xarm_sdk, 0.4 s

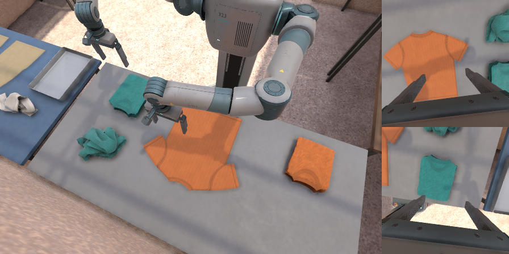R 375 -531 222, 0 0 -100, 0 -100 0, 128. L 594 -116 211, 0 0 -100, 0 -100 0, 128. Base. Camera 863 145 979, -35 -21 -91, -39 92 -6
right.set_servo_cartesian([375.0, -531.4, 222.4, -179.9, 0.1, 0.0])
right.set_gripper_position(850)
left.set_servo_cartesian([593.6, -116.3, 211.1, -179.9, 0.1, 0.1])
left.set_gripper_position(850)
base.move(0.0, 0.0, 0.0)

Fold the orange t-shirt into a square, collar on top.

right.set_servo_cartesian([375.0, -531.4, 223.0, -179.9, 0.1, 0.0])
left.set_servo_cartesian([541.4, -121.9, 191.0, -179.9, 0.1, 0.0])
left.set_gripper_position(684)
base.move(0.1, -0.1, 0.0)
